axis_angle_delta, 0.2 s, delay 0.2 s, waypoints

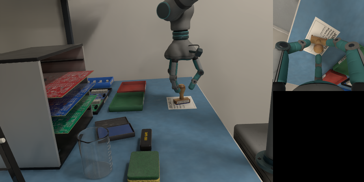R 361 350 971, 0 0 -100, 1 100 0, 52, tips 0 -37 178, 32 17 178, -31 18 179. Camera -514 440 1223, 95 10 -29, 8 -99 -8

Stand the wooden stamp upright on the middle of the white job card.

position: 0.0 0.0 0.6; gripper: 8.3; thumb: 0.0 -1.8 0.1; index: 1.6 1.0 0.1; middle: -1.7 0.9 0.0
